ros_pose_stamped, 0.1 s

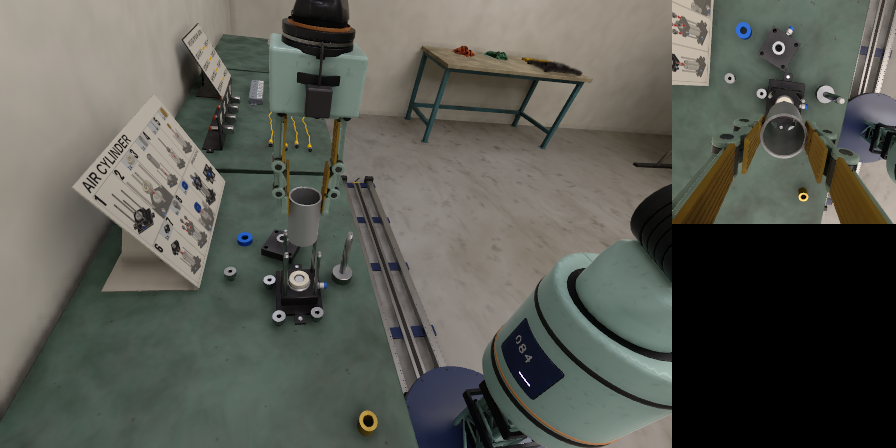R 608 -191 1104, 0 0 -100, -100 0 0, 55. Camera 661 254 1433, -19 -74 -64, -98 14 12
pose: {position: {x: 0.6084, y: -0.1915, z: 1.1043}, orientation: {x: -0.706, y: 0.708, z: 0.001, w: 0.003}}
gripper: {position: 0.0550}

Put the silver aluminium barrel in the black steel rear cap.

pose: {position: {x: 0.6084, y: -0.1916, z: 1.0963}, orientation: {x: -0.706, y: 0.708, z: 0.001, w: 0.003}}
gripper: {position: 0.0461}
